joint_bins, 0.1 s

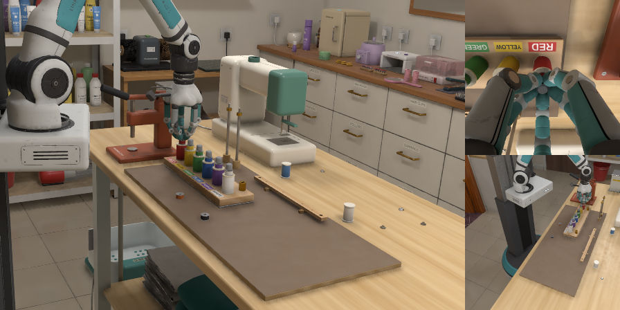R joints -36 19 120 0 41 -18, 423 264 913, 0 1 -100, 60 80 1, 11, tips 0 -14 146, 13 -5 147, 9 11 146, -8 11 147, -12 -4 147. Torso joints 653. Camera 179 -1447 1410, 21 93 -31, 98 -21 5

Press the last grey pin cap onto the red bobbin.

128 128 128 128 128 128 19 128 128 128 128 128 128 128 128 128 128 128 128 128 128 128 128
